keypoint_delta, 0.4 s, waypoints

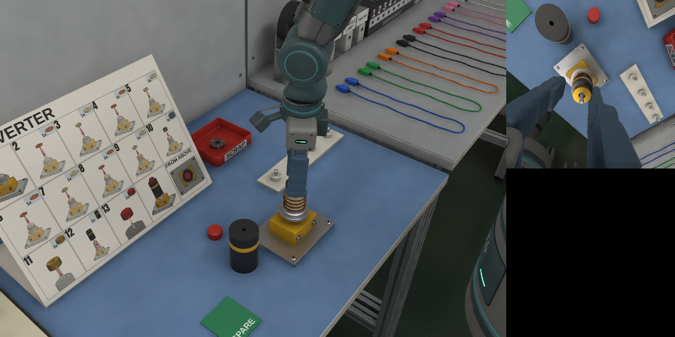R 82 600 719, 0 100 8, 5 -8 100, 42. Base. Camera 748, 0 64 77, 100 -1 0

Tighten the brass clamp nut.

R497499501524500506457500490 B500500500
